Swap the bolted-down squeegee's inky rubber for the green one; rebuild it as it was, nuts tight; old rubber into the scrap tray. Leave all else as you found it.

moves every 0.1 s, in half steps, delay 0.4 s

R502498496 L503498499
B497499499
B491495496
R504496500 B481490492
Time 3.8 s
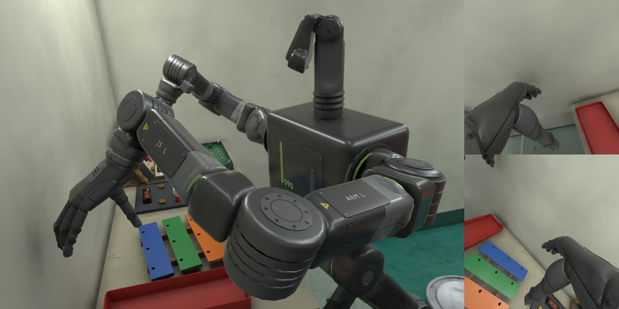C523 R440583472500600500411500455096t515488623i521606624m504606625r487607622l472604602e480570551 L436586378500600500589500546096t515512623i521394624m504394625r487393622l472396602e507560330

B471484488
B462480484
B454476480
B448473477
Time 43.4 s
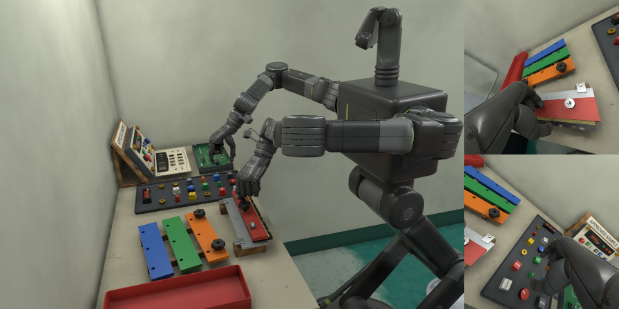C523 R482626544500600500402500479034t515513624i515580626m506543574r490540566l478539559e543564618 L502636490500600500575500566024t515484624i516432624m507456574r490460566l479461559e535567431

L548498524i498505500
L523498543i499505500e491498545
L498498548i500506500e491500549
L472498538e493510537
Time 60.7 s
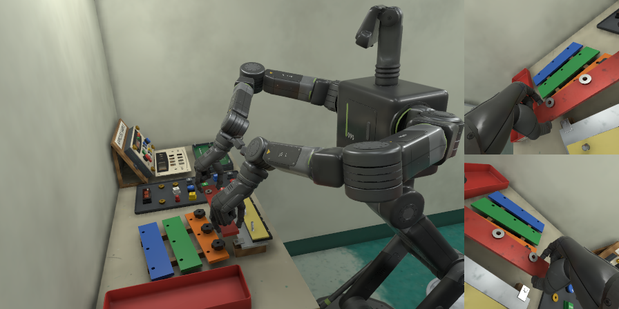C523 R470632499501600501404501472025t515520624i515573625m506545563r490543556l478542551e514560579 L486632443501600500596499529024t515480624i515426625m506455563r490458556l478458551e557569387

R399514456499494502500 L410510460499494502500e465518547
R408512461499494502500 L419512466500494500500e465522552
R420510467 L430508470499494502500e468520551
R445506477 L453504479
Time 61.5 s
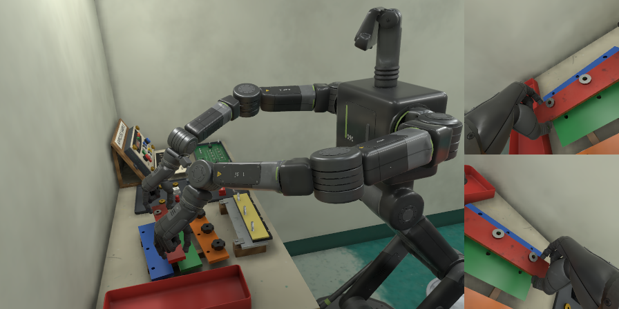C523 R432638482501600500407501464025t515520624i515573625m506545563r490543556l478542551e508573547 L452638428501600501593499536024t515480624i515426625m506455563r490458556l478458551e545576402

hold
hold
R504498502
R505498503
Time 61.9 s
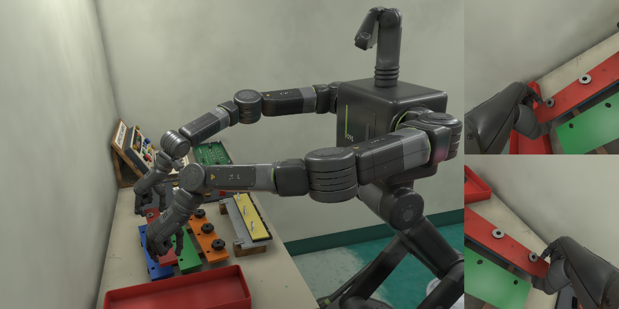C523 R428638481500600501407500463025t515520624i515573625m506545563r490543556l478542551e509576542 L449638427500600500593500537024t515480624i515426625m506455563r490458556l478458551e544577404

hold
hold
hold
B503500500
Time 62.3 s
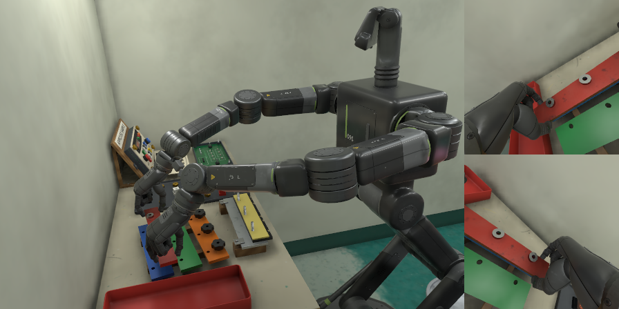C523 R428639481500600500407500463025t515520624i515573625m506545563r490543556l478542551e509576542 L449638427500600500593500537024t515480624i515426625m506455563r490458556l478458551e544577404

B512500500
B520500500
B522500500
B514500500
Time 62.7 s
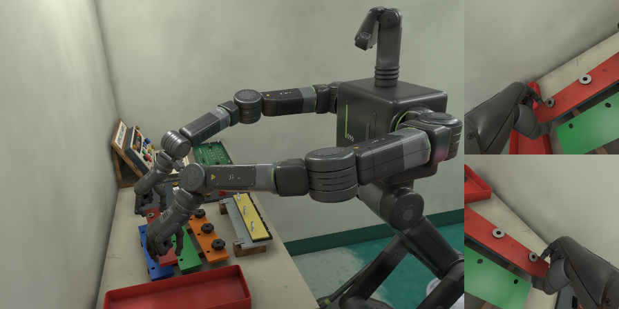C523 R428639481500600500407500463025t515520624i515573625m506545563r490543556l478542551e509576543 L449638427500600500593500537024t515480624i515426625m506455563r490458556l478458551e544577404

hold
hold
hold
hold
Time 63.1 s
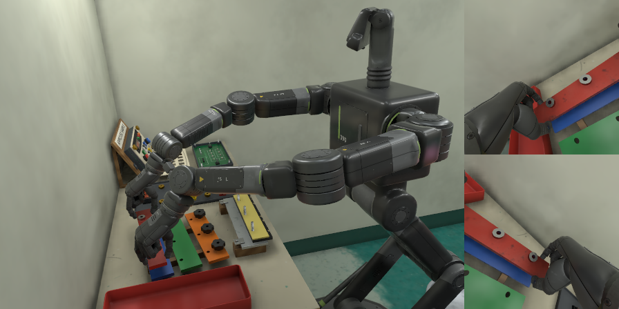C523 R420639479500600500407501463025t515520624i515573625m506545563r490543556l478542551e502577540 L441639425500600500593500537024t515480624i515426625m506455563r490458556l478458551e538577403

hold
hold
hold
hold
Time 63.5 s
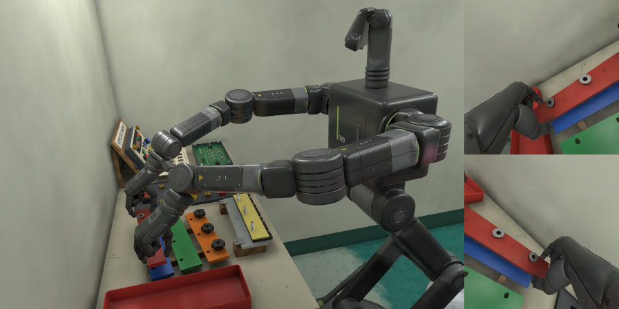C523 R422638479499600500407500463025t515520624i515573625m506545563r490543556l478542551e501575542 L442637425499600500593501537024t515480624i515426625m506455563r490458556l478458551e537576401

hold
hold
R504514502 L504514502
R504532502 L504532502
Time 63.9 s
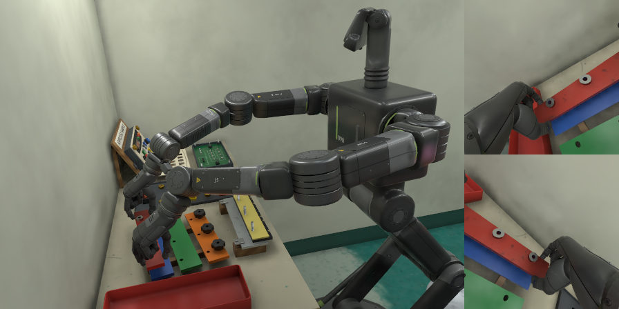C523 R420639479500600501407500463025t515520624i515573625m506545563r490543556l478542551e501576540 L441639425500600500593500537024t515480624i515426625m506455563r490458556l478458551e537577402

R505544503 L504542502
R504538502 L502536501
R504526502 L504528502
R504516500 L504518500
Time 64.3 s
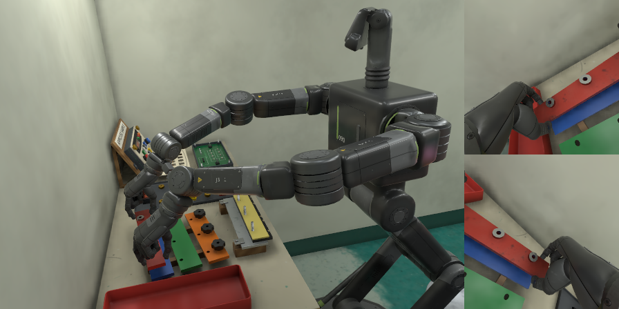C523 R421640479500600500407500463025t515520624i515573625m506545563r490543556l478542551e501577541 L441640425500600500593500537024t515480624i515426625m506455563r490458556l478458551e537577402

R504504500
hold
hold
hold
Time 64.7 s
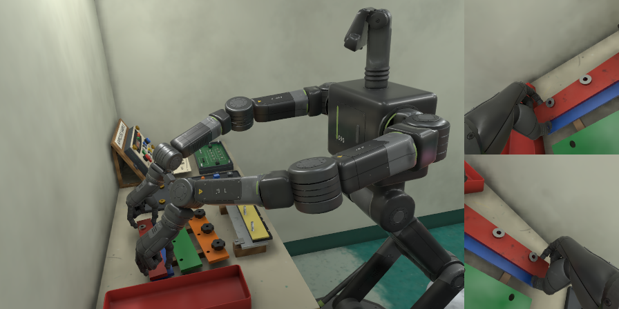C523 R421648479500600501407500463025t515520624i515573625m506545563r490543556l478542551e501581540 L441647425500600500593500537024t515480624i515426625m506455563r490458556l478458551e536581403

R504500502t500507499i501492499 L502500501t501493499i501507499
Rt499500500i500499500 Lt501500500i500501500
Rt500499500i500501500 Lt500501500i500499500
Rt500498500i500501500 Lt500502500i500499500
Rt500498500i500502500 Lt500502500i500498500
Rt500497500i500502500 Lt500503500i500498500
Rt500494500i500505500m500499504r500498504l501498502 Lt500506500i500495500m500501504r500500503l500501503
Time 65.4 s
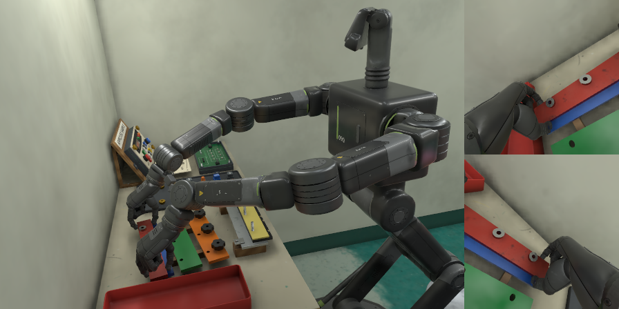C523 R421648479500600500407500463026t515519624i515575625m506545563r490543556l478542551e502582539 L441648425500600500593500537026t515481624i515425626m506455563r490458556l478458551e536582403

Rt500493500m500498507r500499503l501497503 Lt500507500i500497500m500502507r500501504
Rt500493501i501502500m500498507r500498507l500498505 Lt500507500i500498500m500502507r501503504l501502506
Rm500500506r500499504 Lm500500506r500501505
R504486502m500500505r500500504l501500503 L504486502m500500505l500500503
R502462501t500501500r500500502l501500502 L504464502r500499503l500500502
R502442501r500500502 L502442501t500499500m500500502r500500502
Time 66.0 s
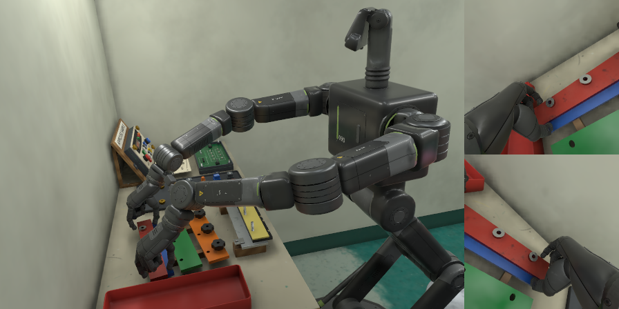C523 R421649479500600501407500463033t515515624i514580625m506544566r490542558l479540553e502582539 L441648425500600500593500537032t515485624i515420626m506456566r490458559l478459553e536582403

R502436501t500503500r500500502l500500502 L502438501t500498500r500500502l501500501e498464499
R504452502r500500502 L503452499l501500501e497472501
R504474502r500499501 L503474499t500498500r500500501
Rr500499501 L502490501
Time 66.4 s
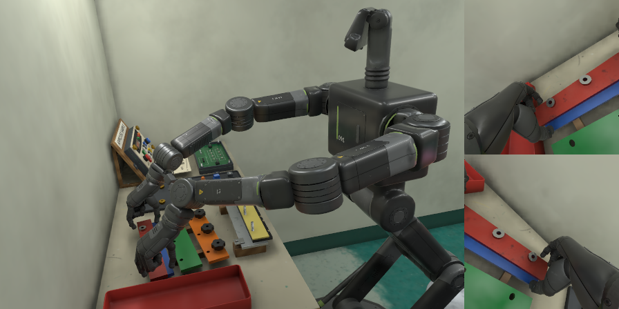C523 R421647479500600501407500463037t515510625i515580625m506543574r490541564l479539557e501581540 L442646425500600500593500537036t515489624i515420626m506457573r490459563l478460558e536581403

hold
hold
hold
hold
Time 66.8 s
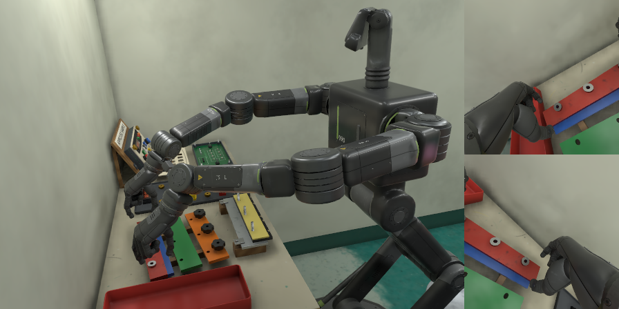C523 R421638479500600501407500463034t515513625i515580625m506543574r490541566l479539559e501576541 L442637425500600500593500537034t515488624i515420626m506457574r490459565l479461559e537576402

R504494502
hold
hold
L504498502
hold
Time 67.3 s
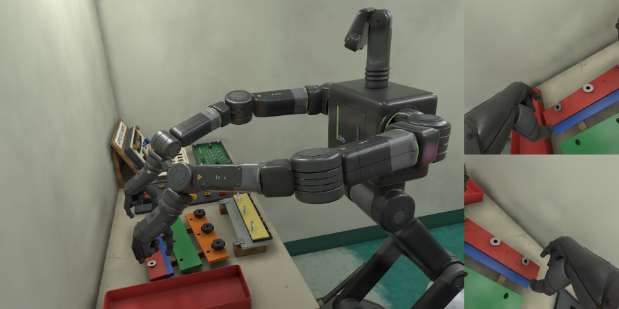C523 R421638479500600500407500463034t515513625i515580625m506543574r490540566l479539559e501576542 L442637425500600500593500537033t515487624i515420626m506457574r490459565l479461559e537576402

hold
L503496499 B499500500
B492500500
B481500500
B476500500
B482500500
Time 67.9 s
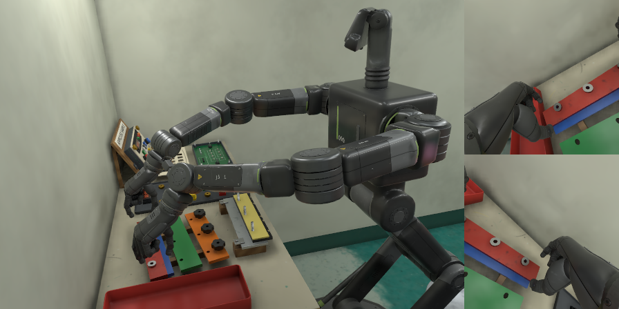C523 R421637479500600500407500463034t515513625i515580625m506543574r490540566l479539559e501576542 L442637426500600500593500537033t515487624i515420626m506457574r490459565l479461559e537576402

hold
hold
hold
hold
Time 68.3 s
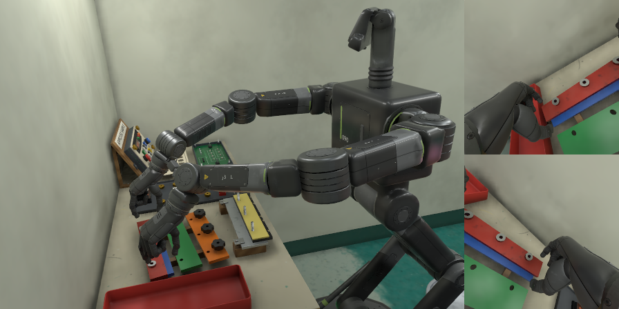C523 R427638481500600501407500463034t515513625i515580625m506543574r490540566l479539559e507576544 L447637427500600500593500537033t515487624i515420626m506457574r490459566l479461559e543575402

hold
hold
hold
hold
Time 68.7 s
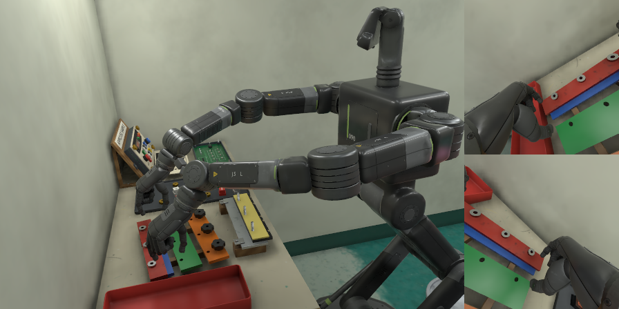C523 R429638481500600501407500463034t515513625i515580625m506543574r490540566l479539559e509576543 L449637427500600500593500537033t515487624i515420626m506457574r490459566l479461559e544576404

hold
hold
hold
Lt500501500i500498500
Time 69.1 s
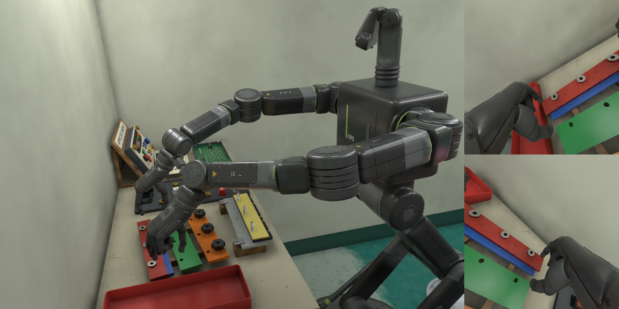C523 R429637481500600500407500463034t515513625i515580625m506543574r490540566l479539559e509576544 L450636427500600500593500537033t515487624i515420626m506457574r490459566l479461559e545576403

Lt500507501i500491501
Lt500516501i500483500
Lt500521499i500479498
Lt500518498i500484497
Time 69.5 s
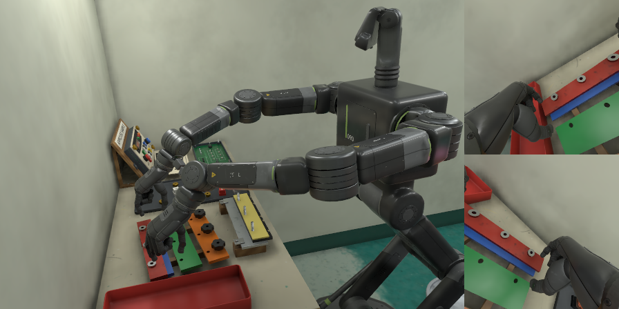C523 R429637481500600500407500463034t515513625i515580625m506543574r490540566l479539559e509576544 L449637427500600500593500537033t515487624i515420626m506457574r490459566l479461559e544576404

hold
hold
hold
hold
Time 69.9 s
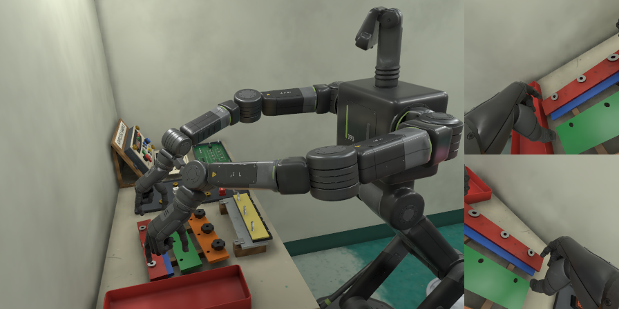C523 R429637481500600500407500463034t515513625i515580625m506543574r490540566l479539559e509576544 L449637427500600500593500537057t515502625i515403626m506457574r490459566l479461559e544576403

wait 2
R523476507498502499500t500499500i500502500 L524476510500502500500t500491502i500511502
R548458515 L550460520500504500500t500485501i500517500
R581458525496506500500 L583460535500506500500t500485500i500516496
R607480531492506498500 L606482544500508500500t500489495i500512488e537476447
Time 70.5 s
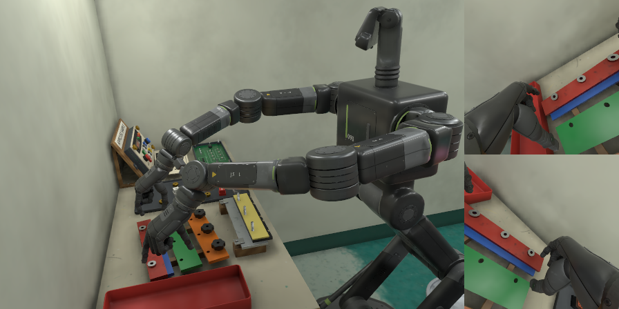C523 R429637481500600500407500463034t515513625i515580625m506543574r490540566l479539559e509576544 L449637427500600500593500537072t515512623i515394623m506457574r490459566l479461559e544576403

R620496533491508496500 L615494548500510500500t500491489i501508488e538482450
R619500535491508496500 L616500549501510498500t500490485i500504493e534486459
R616502531493508496500e519480574 L615500548501508498500t500493491e531490464
R618502532493508496500e521486571 L615502546499508497500t500498502i501505496m500500499l500500499e525496472
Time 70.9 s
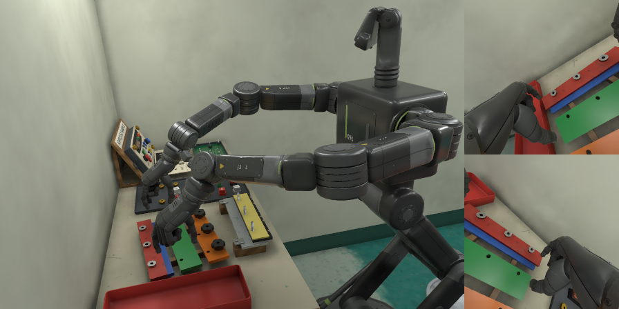C523 R436632483500600499406500465035t515513625i515582625m506543574r490540566l479539559e508570554 L457632431500600500594500535049t515498624i515411623m506457574r490459566l479461559e548572397

R619498530493506496500e522490563 L615498546499510497500t500502501i501502497m500499500l500500501e522494478
R620500533494508495500e522496563 L616500549501510498500t500500498i500500501l500500501e518494482
R620500533493508496500e522498554 L613504547501510498500t500495496i500501502m500500499r500500499l500500499
R616502531493508496500 L602516542501508498500t500491496i500506500m500500497r500500497l501500497
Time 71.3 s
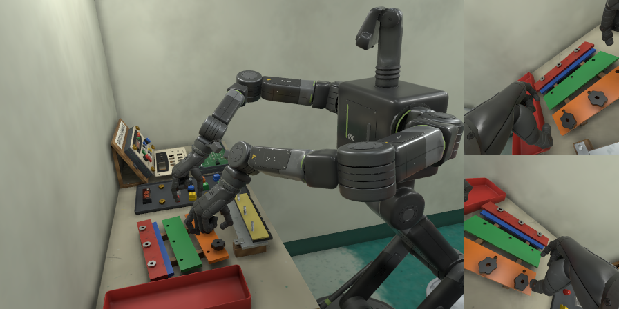C523 R461632490501600492404499471035t515513625i515582625m506543574r490540566l479539559e513563575 L482631441499600500596501529032t516486611i515419612m506457574r490459566l479461559e557569387

R608510529493506496500 L566530528t500492498i501508498
R593522524496506496500 L531546513m500500497r500500497l501500497
R559536516497504496500 L507552504t500506499i500494498m500500503r500500502l500500502
R526544506e497526501 L502552501i499492499r500500502l500500502
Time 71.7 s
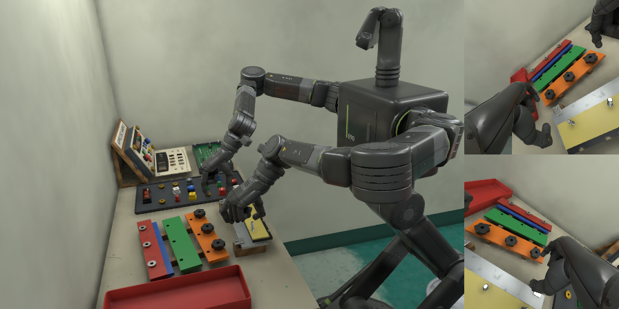C523 R482631496502599488403499475035t515513625i515582625m506543574r490540566l479539559e516563584 L501632449499600500597501523031t516485611i516421611m506456574r490459565l479461560e560568385

R506548501e494524495 L501550498
R503544499e493520492 L501544498r500500502l500500501
R503530499 L503532499
R503510499 Ll500500501
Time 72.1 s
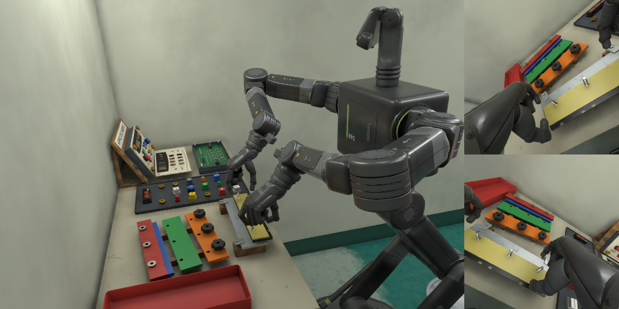C523 R499635501503599484402500479035t515513625i515582625m506543574r490540566l479539559e518567590 L509639453500600500598500521022t516479608i517427609m506456571r490460563l479461557e559573385

hold
R502500501
hold
hold
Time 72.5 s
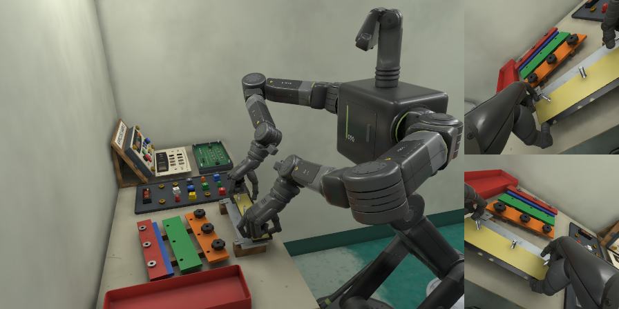C523 R500644501504599484402500479035t515513625i515582625m506543574r490540566l479539559e517571589 L509648453500600500598500521031t516485607i516421609m506456574r490460566l479461559e558578385

Rm500501501 Lt501498499i501503499
Lt501496499i501505499
Lt501496499
Lt501495500i500499500
Lt500498500i500502499
Rm500500501 Lt500497499i501505498m500500498r500500498l500500498
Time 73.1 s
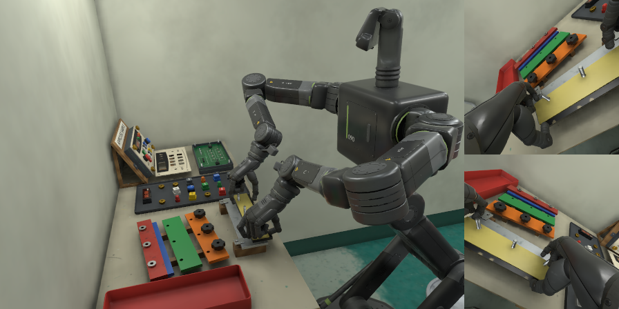C523 R500644501504599484402500479036t515512625i515582625m506543574r490540566l479539559e517571589 L509648453500600500598500521029t516484607i516422608m506456574r490460566l479461560e558578385

Lm500500497r500500497
Lm500500497r500500497l501500497
Lt500497499m500500497r500500497
Rm500500501 Lr500499498l500499498
Li500505499m500500498
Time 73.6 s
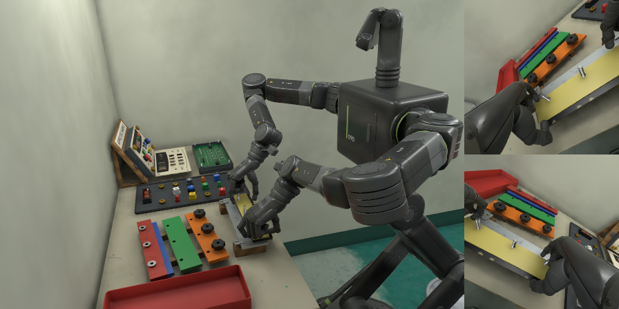C523 R500644501504599484402500479036t515512625i515582625m506544574r490540566l479539559e517571589 L509648453500600500598500521026t516481606i516424607m506456573r490460565l478461559e558578385

L501492498
L501486498t500495499i501506499m500500498r500499498l500500499e499484502
L500480500e500480500
L502478501t500494498i501508498m500500498r500499498l501500498
L501476503
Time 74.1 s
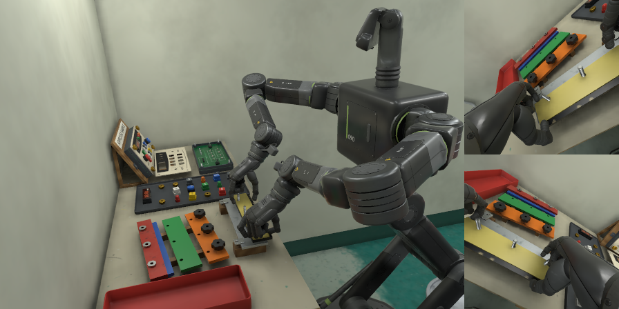C523 R500644501504599484402500479036t515512625i515582625m506544574r490540566l479539559e517571589 L509648453500600500598500521026t517481606i516423607m506456569r490459561l478460555e558578385

L502476501t500492498i501509498m500500498r499500498l500499498
L502474501
L502476501t500491498i501510497m500499498r500499498
L502484501
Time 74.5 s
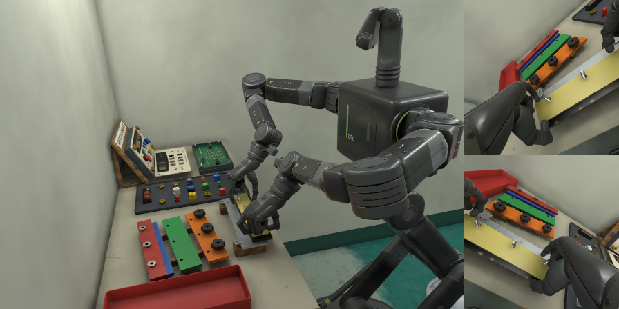C523 R500644501504599484402500479036t515512625i515582625m506543574r490540566l479539559e517571589 L509645453500600500598500521026t517481607i517424607m506456567r490458559l479460554e558575385

Lm500499498r500499498l500499499
L502496501
hold
hold
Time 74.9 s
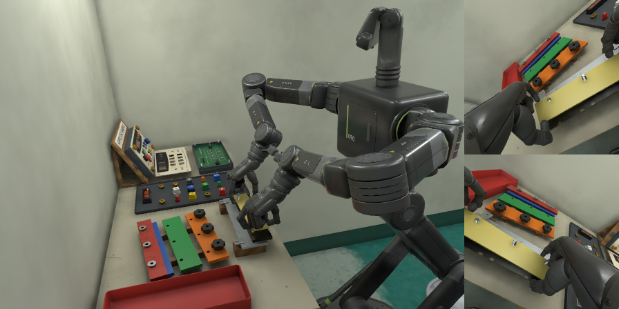C523 R500644501504599484402500479036t515512625i515582625m506543574r490540566l479539559e517571589 L509641453500600500598500521026t516481607i516424608m506455565r490457557l478459552e559573385

Rt500505500i500495500
Rm500501500 Lt500492498i501509498m500500499
Ri500495500m500501500 Li501508498
Rt500504500i499500500m500500501 Lt501493498
Rt500504500i500501500m500500501
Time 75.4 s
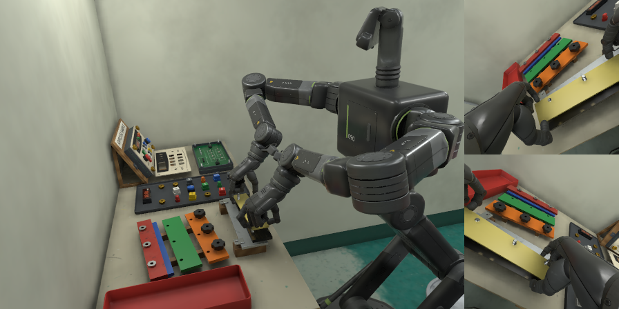C523 R500644501504599484402500479036t515512625i515582625m506543574r490540566l479539559e517571589 L509640453500600500598500521027t516481607i516424608m506455563r490457556l478458551e559573385

Rt500504500
Rt500502499i501495499 Li501507498
Rt500505499i500490499m500500498r500500498l500501499
Rt501510498i501486498m500500497r500500497l501500497
Ri501488499m500500497r500500497l501500497
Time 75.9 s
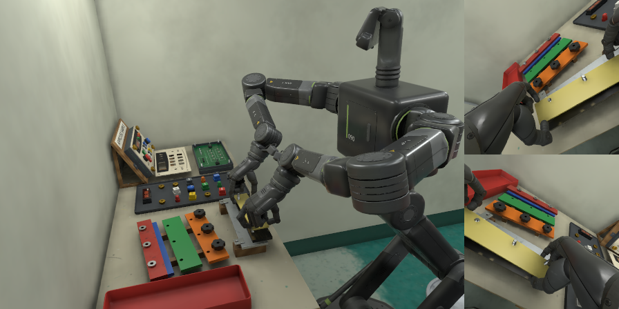C523 R500644501504599484402500479028t515519625i515580626m506544574r490540566l479539559e517571589 L509640453500600500598500521027t516481607i516424608m506455562r490457556l478458551e559573385

Rt501512498i501488499m500500497r500500497l501501497
Rm500500497r500500497l501500498
Rm500500497r500500497l500500498
Rm500500497r500500497l500500498
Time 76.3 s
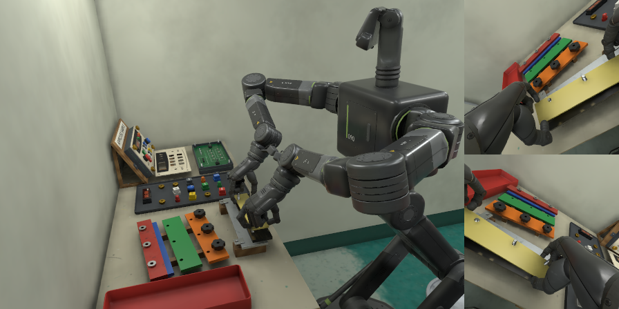C523 R500644501504599484402500479027t515519624i515577625m506544572r490540564l479539557e517571589 L509640453500600500598500521027t516481607i516424608m506455562r490457556l478458551e559573385

R503494499
R503488499m500500497r500501497l500501498
R503480499 L503496499
R502474501m500500497l500501498 L503492499
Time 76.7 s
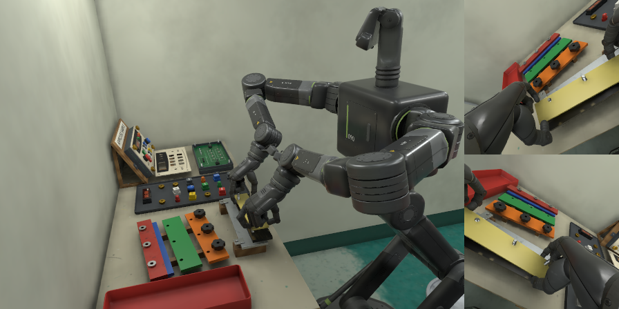C523 R500644501504599484402500479027t515519624i515577626m506544568r490540560l479539554e517571589 L509640453500600500598500521027t516481607i516424608m506455562r490457556l478458551e559573385

R502470501m500501498r499501499l500501499 L503490499
R503468499 L503488499
R503472499 L503488499
R503478499r500501499 L500488500
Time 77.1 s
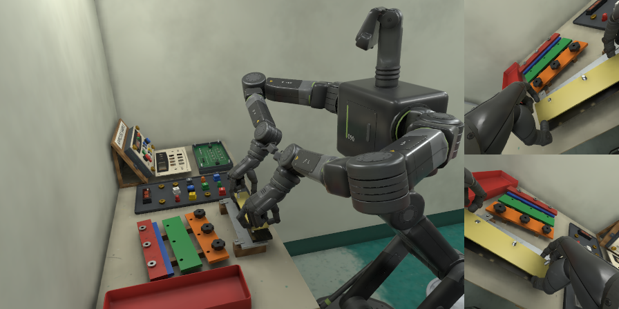C523 R500642501504599484402500479027t515519624i515578626m506544565r490541557l479540552e517570589 L509640453500600500598500521027t516481607i516424608m506455562r490457556l478458551e559573385

R502484501 L500490500
R500488500 L500492500
L502494501
R503496499
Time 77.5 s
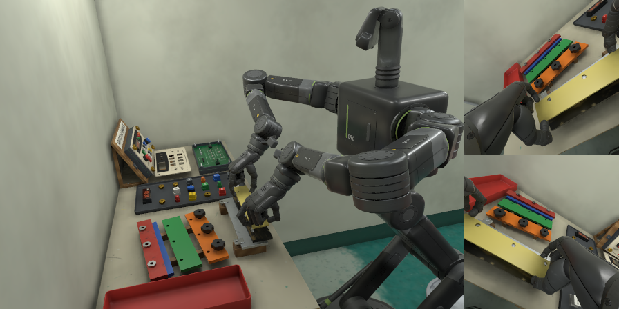C523 R500637501504599484402500479027t515519624i515578626m506545563r490542557l478541551e518567590 L509638453500600501598500521027t516481607i516424608m506455562r490457556l478458551e559572385

hold
hold
hold
R491496496500498500500 L495498497
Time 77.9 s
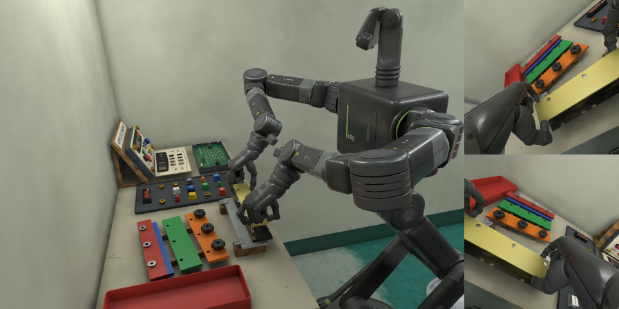C523 R500635501504599484402500479027t515519624i515577626m506545563r490542556l478541551e519566591 L509637453500600500598500521027t516481607i516424608m506455562r490457556l478458551e559571385

R480496490500496500500 L486498493499498502500
R467496486499496502500 L475498488500494500500
R460498482499494502500e495494484 L468496484500494500500
R448498479500492500500 L461496480500492500500
R441498475500492500500 L455498478499492502500
R439500474500492500500 L453502479499490502500e491498509
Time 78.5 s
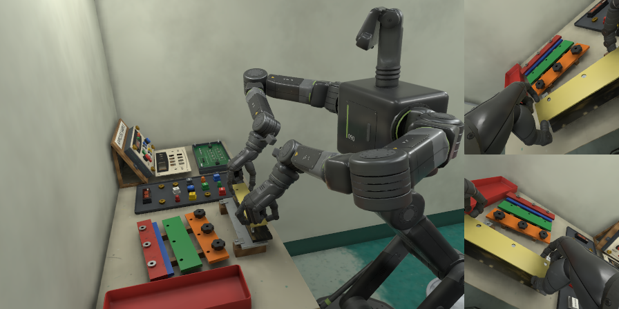C523 R498635500504599484402500478027t515519624i515577626m506545563r490542556l478541551e518566590 L508637452500600500598500521027t516481607i516424608m506455562r490457556l478458551e559571385

R439504474500492500500 L453506479499490502500e491500509
R439510474499492502500 L453510479500492500500e490504511
R440514472499490502500 L454514480500492500500e487510513
R441516475499492502500 L454518480500492500500e487512513
